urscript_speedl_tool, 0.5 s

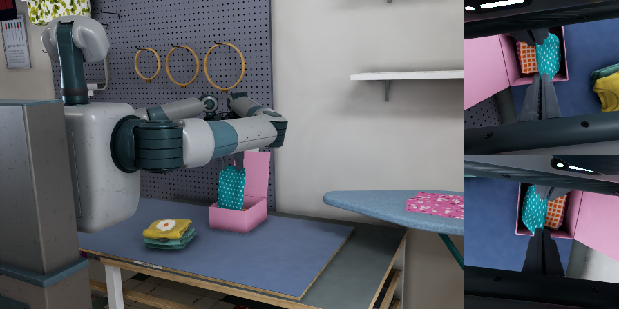R 12 396 1725, -2 98 18, 50 -14 85, 2. L -53 400 1763, 17 98 7, -49 14 -86, 2. Base. Camera 657, -1 20 98, 100 4 0

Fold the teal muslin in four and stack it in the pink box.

speedl(in_tool([-0.004, 0.045, 0.036, -0.07, 0.00, -0.01]), a=5) # right
rq_move(255) # right
speedl(in_tool([-0.004, -0.044, 0.035, 0.08, 0.00, 0.00]), a=5) # left
rq_move(255) # left
set_base([0.000, 0.000, 0.000])
